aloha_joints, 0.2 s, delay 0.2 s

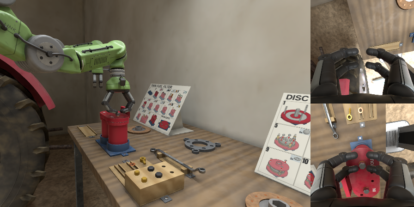R joints -26 -4 55 55 118 141 -23, 475 -33 959, -2 -14 -99, -99 12 0, 17, tips 18 -17 131, 18 17 131, -18 17 130, -18 -17 130. L joints 30 15 58 33 51 -135 97, 529 458 1032, 0 0 -100, -24 -97 0, 15, tips 19 15 131, 18 -16 131, -18 -15 131, -18 16 131. Torso joints 825. Base. Camera 195 -734 1109, 54 83 -14, 84 -54 2
[0.527, 0.257, 1.018, 0.581, 0.885, -2.363, 1.689, 0.12, 0.019, 0.015, 0.131, 0.018, -0.016, 0.131, -0.018, -0.015, 0.131, -0.018, 0.016, 0.131, -0.460, -0.077, 0.955, 0.959, 2.065, 2.462, -0.408, 0.13, 0.018, -0.017, 0.131, 0.018, 0.017, 0.131, -0.018, 0.017, 0.130, -0.018, -0.017, 0.130, 0.825, 0.000, 0.000, 0.000]

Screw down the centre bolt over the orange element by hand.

[0.527, 0.258, 1.017, 0.581, 0.884, -2.362, 1.689, 0.12, 0.019, 0.016, 0.131, 0.018, -0.016, 0.131, -0.018, -0.015, 0.131, -0.018, 0.016, 0.131, -0.467, -0.125, 1.002, 0.957, 2.125, 2.348, -0.763, 0.04, 0.018, -0.011, 0.131, 0.018, 0.010, 0.131, -0.018, 0.011, 0.130, -0.018, -0.011, 0.130, 0.825, 0.000, 0.000, 0.000]
